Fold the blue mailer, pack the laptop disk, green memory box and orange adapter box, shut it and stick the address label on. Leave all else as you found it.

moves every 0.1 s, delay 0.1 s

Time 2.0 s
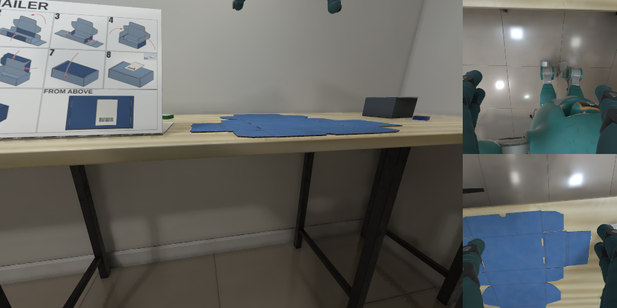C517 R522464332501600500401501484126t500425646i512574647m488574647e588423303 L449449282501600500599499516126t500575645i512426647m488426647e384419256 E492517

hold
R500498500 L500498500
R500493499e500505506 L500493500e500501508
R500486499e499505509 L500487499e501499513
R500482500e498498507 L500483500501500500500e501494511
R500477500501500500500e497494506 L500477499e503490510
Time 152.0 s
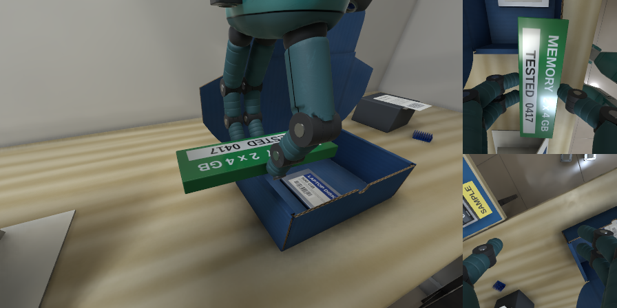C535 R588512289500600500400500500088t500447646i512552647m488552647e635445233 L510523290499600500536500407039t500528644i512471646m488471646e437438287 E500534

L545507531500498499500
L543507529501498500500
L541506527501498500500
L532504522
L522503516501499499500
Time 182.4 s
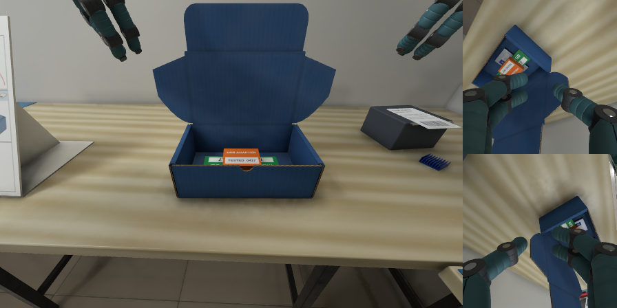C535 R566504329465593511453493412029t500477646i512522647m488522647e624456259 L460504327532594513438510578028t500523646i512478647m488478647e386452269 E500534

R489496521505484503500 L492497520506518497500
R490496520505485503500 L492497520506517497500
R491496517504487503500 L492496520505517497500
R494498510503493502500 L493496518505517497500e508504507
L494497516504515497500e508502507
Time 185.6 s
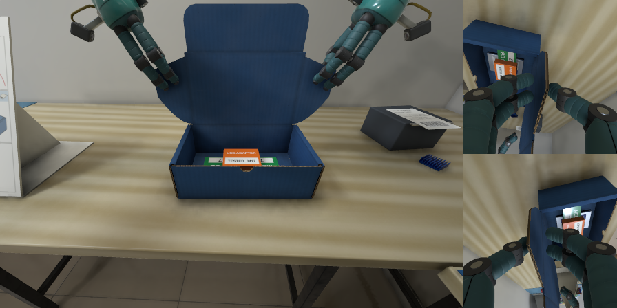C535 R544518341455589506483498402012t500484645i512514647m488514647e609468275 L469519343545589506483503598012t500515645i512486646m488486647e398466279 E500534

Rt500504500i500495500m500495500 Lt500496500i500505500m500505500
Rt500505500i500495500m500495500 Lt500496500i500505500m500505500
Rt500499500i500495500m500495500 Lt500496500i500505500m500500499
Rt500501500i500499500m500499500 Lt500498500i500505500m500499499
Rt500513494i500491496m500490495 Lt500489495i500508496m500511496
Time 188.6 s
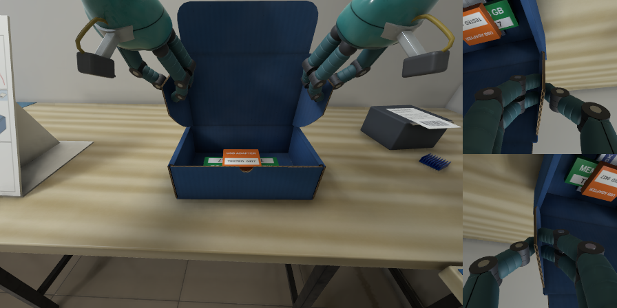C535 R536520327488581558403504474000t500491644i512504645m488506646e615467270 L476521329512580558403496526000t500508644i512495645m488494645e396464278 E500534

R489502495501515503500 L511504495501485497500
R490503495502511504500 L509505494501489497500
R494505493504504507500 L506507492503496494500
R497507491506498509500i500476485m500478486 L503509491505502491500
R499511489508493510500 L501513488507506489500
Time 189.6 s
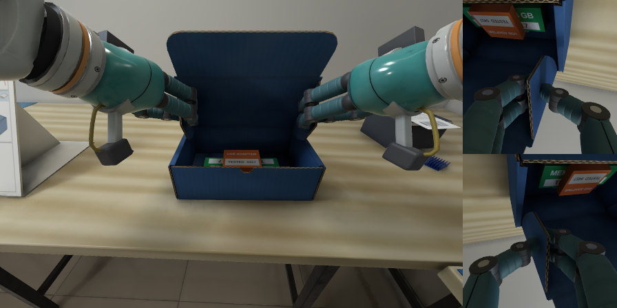C535 R533529318468558575405480475000t500493643i512507647m488505645e623482260 L480529320532557575405520525000t500506643i512492647m488494645e389480271 E500534

R500525490514492504500 L500529491513507496500
R500522492513495503500t500526483m500476486 L500526493512505498500i500529482m500524487
R499515495507497501500 L501519496506503500500
R499507498502498500500 L501511498
Rt500525485i500470480 L501506500499501500500t500475485i500530481m500525486
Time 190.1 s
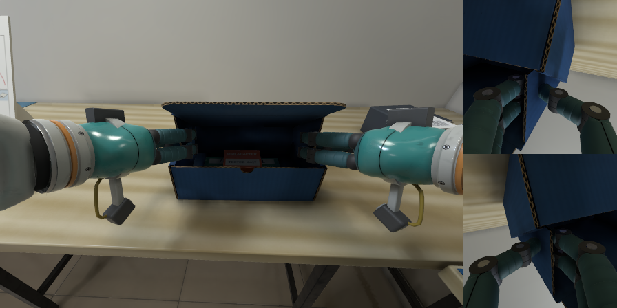C535 R533538315458539582409482463000t500494642i512508647m488506646e627497247 L479538316542538582409518537000t500505642i512492647m488494646e383495260 E500534

R498502500
R498501500
hold
Rt500519490i500476486m500481490 L501505500t500481490i500524486m500519490
Rt500507497i500491496m500493497 Lt500493497i500509496m500507497
R499500500t500499500i500501500m500501500 Lt500501500i500499500m500499500
Rt500498500i500502500m500502500 Lt500502500i500498500m500498500
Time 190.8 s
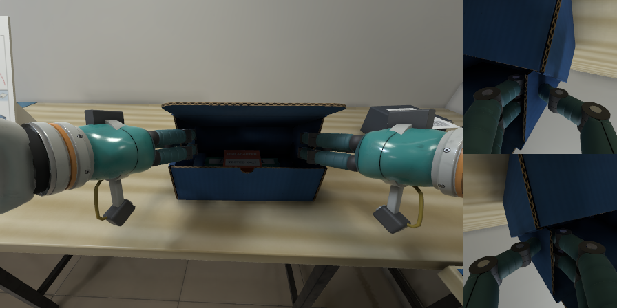C535 R533538315458539582409482462000t500493643i512508648m488506646e627497246 L479538316542538583409519538000t500506642i512491648m488493646e383496259 E500534

R499500501t500497500i500503500m500503500 Lt500503500i500497499m500497500
Rt500497500i500503499m500504500 Lt500504500i500497499m500496500
Rt500490501i500509499m500510500 L500501501t500510501i500491499m500492500
Rt500487502i500508499 Lt500513503i500493500m500492501
Rt500487502 Lt500513503i500495500
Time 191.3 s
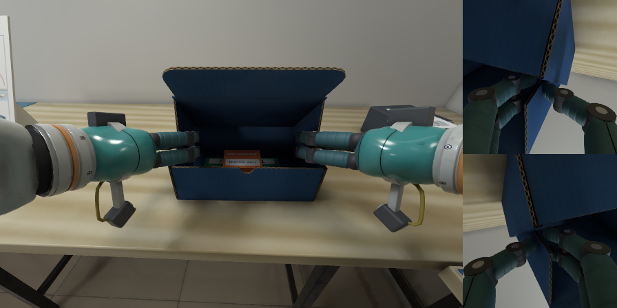C535 R533538315458539582409482462009t500487643i512513647m488512646e627496246 L480539316542539582409519538009t500513643i512486647m488488646e383496259 E500534

Rt500490502i500502500 Lt500510502
Rt500499501 L499501500
R503497497498500500500t500505500 L497497497499500500500t500497500m500499500
R506492493497499501500t500507500 L494492493497501500500t500494500
R510486488495499501500 L491486488495502499500t500494500
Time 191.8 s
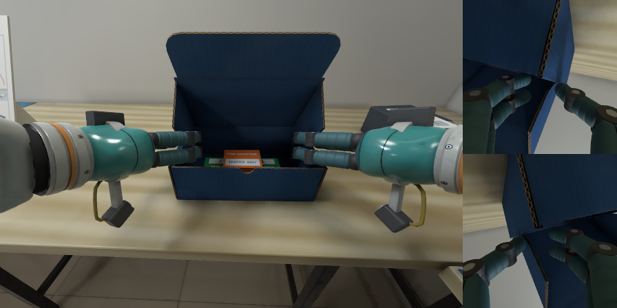C535 R533538314458540581409481462025t500476646i512518647m488518646e628495246 L479539316542540581409519538027t500526646i512482647m488482647e383495259 E500534

R513483484493499501500t500502500 L487482485493502499500
R514481487490499499500 L485481487490500501500
R515482492488501498500 L485483491487499502500
R516485498486503497500e506470495 L485485497485498503500
R515487502484503496500e503474498 L485487501484496504500
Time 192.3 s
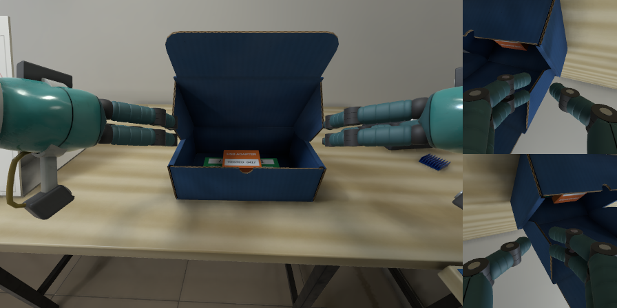C535 R541528307458555573409475466021t500481646i512518647m488518646e634475242 L471529309542555572409525534022t500520646i512481647m488481647e375475256 E500534

R515488503483503496500e500469503 L485487502483496505500
R515488503482504495500 L485489503483496505500
R515487503483505495500 L485487504483496505500
R514488503483504495500 L486488503483496505500
R514489503483504496500 L487488502483496505500
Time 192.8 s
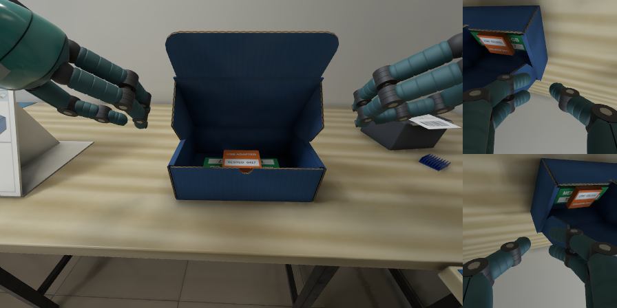C535 R549522308468576556405475479021t500481646i512518647m488518646e634462244 L463523310533576556406525521022t500520646i512481647m488481647e375459257 E500534

R512490503485504497500 L488490502485496504500
R507494501491502498500 L493494501491498502500e503487501
R501498500
L500500500
hold
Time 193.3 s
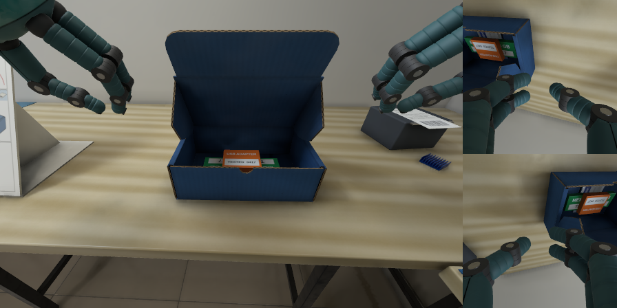C535 R554518309474588541403476489021t500481646i512518647m488518646e632456246 L459519310526587541403524511022t500520646i512481647m488481647e377450257 E500534

R500500500500501500500t500496500i500504500m500505500
R501495503498507502500t500487500i500512500m500513500
R502490506496513503500t500480500i500520500m500520500
R503487507495516504500t500475500i500525500m500525500
R503487508495516504500t500474500i500527500m500527500
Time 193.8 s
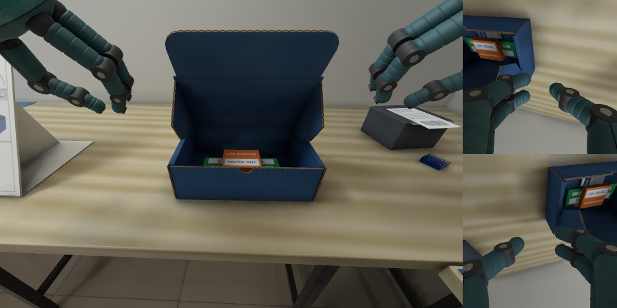C535 R555515310477588541404473503050t500465646i512532647m488533647e631455248 L459519311526587541403524511022t500520646i512481647m488481647e377450257 E500534

R503487508495517505500t500474500i500528500m500528500
R503487508495517505500t500473500i500525500m500527500
R503487508495516504500t500483500i500520499m500516500
R502487508495517504500m500511499
R501487508495517504500t500496499
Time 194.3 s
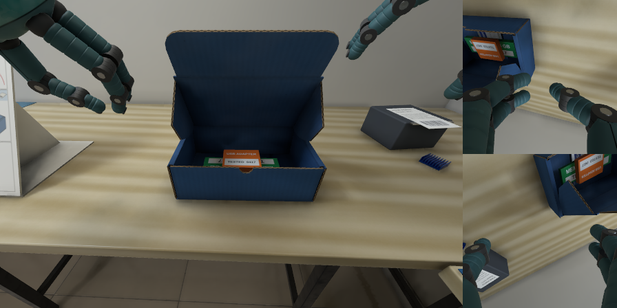C535 R557507315482590539413467535125t500429646i512571647m488570647e629454251 L459519310526587541403524511022t500520646i512481647m488481647e377450257 E500534

R501488509495517505500
R500489510496517505500
R499490510496516504500t500499500
R498490511496517504500e491495512
R497492511496517504500
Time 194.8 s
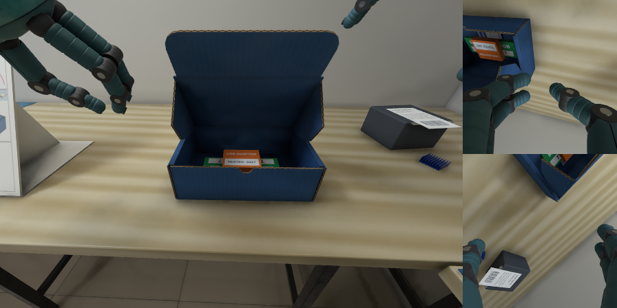C535 R557501320486592536432464564126t500425646i512574647m488574646e625453257 L459519310526587541403524511022t500520646i512481647m488481647e377450257 E500534

R496493511497517504500
R494494511497517504500
R493494513497517504500
R493495513497517503500
R492496513497517503500
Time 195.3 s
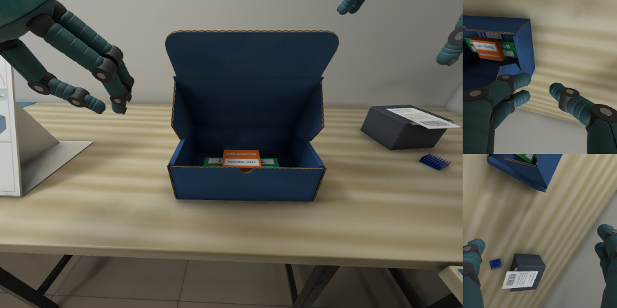C535 R554497326491594534460465585126t500425646i512574647m488574646e619452265 L459519310526587541403524511022t500520646i512481647m488481647e377450257 E500534

R490497514498518503500
R490498514498518503500
R490497514498517503500
R489497515498517504500
R488498515498518504500
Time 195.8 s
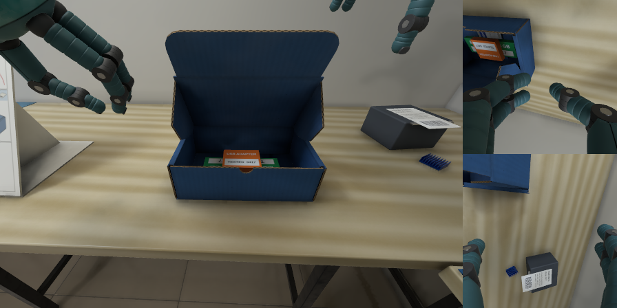C535 R549496333496595532489468594126t500425646i512574647m488574646e612453272 L459519310526587541403524511022t500520646i512481647m488481647e377450257 E500534

R485498514499517503500
R481498512499516503500
R472498509499513502500e473495516
R465498504499509501500 L500500502499500500500
R460498500 L501503512495500498500
